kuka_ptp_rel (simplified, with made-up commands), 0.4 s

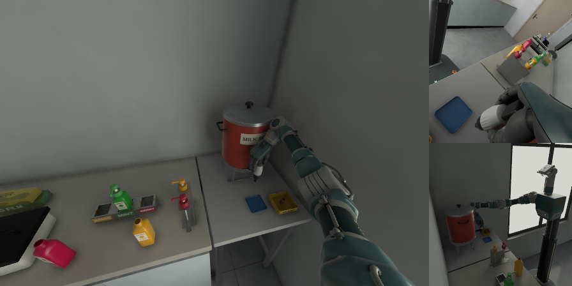R joints 63 43 -36 42 87 -109 -106, 574 -375 203, 0 0 -100, -21 98 0, 37, tips 15 20 125, 23 74 126, 6 70 126, -10 40 66, -22 39 59. Torso joints 845. Base. Camera 139 -29 722, 78 -22 -59, -28 -96 0

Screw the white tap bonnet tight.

PTP_REL {A1 -15.81, A2 9.91, A3 8.58, A4 23.01, A5 4.26, A6 21.15, A7 36.76}
GRIP(18.5)
SET_thumb({thumb_x 2.4, thumb_y 24.0, thumb_z -6.0})
SET_index({index_x -0.7, index_y -11.6, index_z -3.0})
SET_middle({middle_x 0.1, middle_y -8.5, middle_z -3.6})
SET_ring({ring_x 0.0, ring_y -0.2, ring_z -3.8})
SET_little({little_x 0.8, little_y 0.0, little_z -3.0})
SET_torso({t1 1.1})
